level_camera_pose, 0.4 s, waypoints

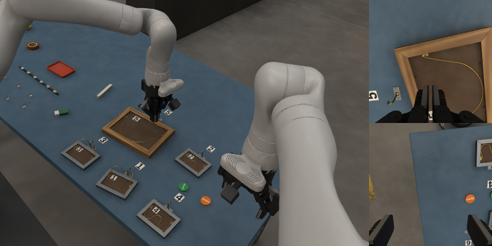R 194 597 417, 0 100 0, -72 0 69, 85. L -22 722 815, 0 100 0, -70 0 -71, 4. Camera 807, 7 67 74, 99 -11 0
R548649354500600500428500569085 L495681454500600500430500429004

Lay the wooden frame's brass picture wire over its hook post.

L488681444500600500467500406007
